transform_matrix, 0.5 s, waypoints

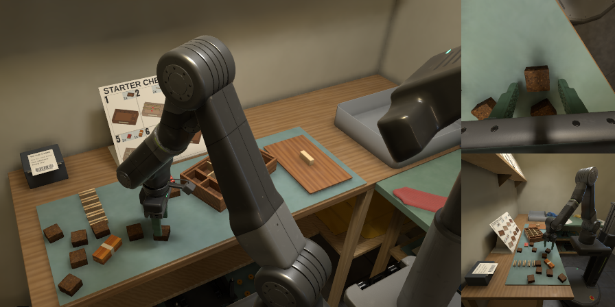R 463 134 903, 0 0 -100, -83 57 0, 58. Base. Camera -312 363 1741, 69 -40 -60, -48 -88 2
matrix: -0.565 -0.825 -0.003 0.463 -0.825 0.565 -0.001 0.134 0.003 0.002 -1.000 0.903; gripper: 0.058
base: 0.000 0.000 0.000

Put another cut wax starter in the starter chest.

matrix: -0.565 -0.825 -0.002 0.463 -0.825 0.565 0.000 0.134 0.001 0.002 -1.000 0.879
